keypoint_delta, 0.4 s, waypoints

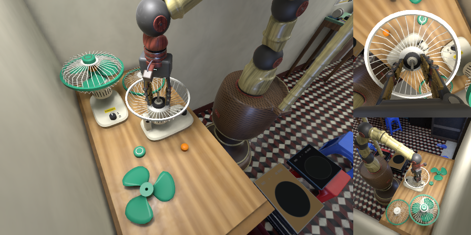R -46 427 434, 1 100 2, -99 1 14, 52. Camera 614, 4 78 63, 100 -5 0

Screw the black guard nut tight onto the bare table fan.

R501501499507501480488500519
